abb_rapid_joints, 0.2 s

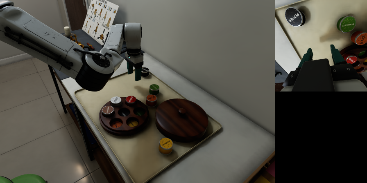R joints 48 57 -95 102 57 -92 55, 833 6 933, 0 0 -100, 0 -100 0, 63. Torso joints 569. Base. Camera 419 -668 1469, 42 65 -63, 84 -54 0
MoveAbsJ [48.2,57.1,-95.2,101.9,56.8,-92.5,54.5], vmax, fine, tool0;
g_MoveTo 62.7;
Set_torso [569.0];
Set_base [0.0,0.0,0.0];

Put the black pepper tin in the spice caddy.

MoveAbsJ [38.2,59.2,-90.9,90.1,58.8,-89.3,52.3], vmax, fine, tool0;
Set_torso [570.2];
